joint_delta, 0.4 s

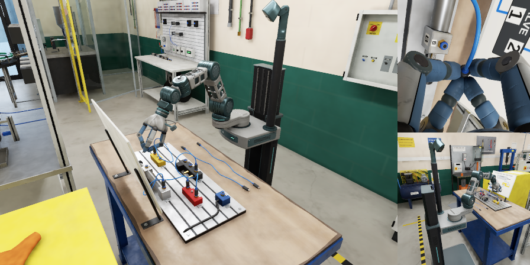R joints -10 -12 23 87 6 35 40, 760 214 151, 57 13 -81, 77 -43 47, 5, tips 0 -16 153, 19 0 156, 0 8 150, -8 0 150. Torso joints 537. Base. Camera 1053 1200 706, -45 -78 -43, -87 50 -1

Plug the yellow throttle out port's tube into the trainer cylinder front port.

R552542517455294565820495t500527481i452501456m500466469r534500469
